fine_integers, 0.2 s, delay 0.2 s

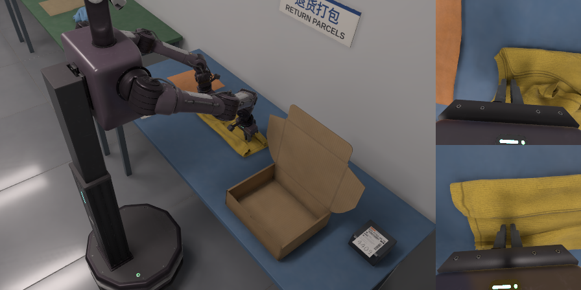R 617 -158 818, 21 0 -98, -1 100 0, 9. L 623 165 815, 24 0 -97, 0 -100 0, 9. Base. Camera -325 -1075 2042, 45 55 -70, 79 -61 4
61746,-15838,81780,-85,29321,-37,902,62333,16513,81540,31147,-15,3819,869,0,0,0

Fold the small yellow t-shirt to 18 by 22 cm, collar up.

61810,-15821,81450,-88,29327,-42,951,62318,16518,81245,31135,-19,3825,933,-11,-13,0
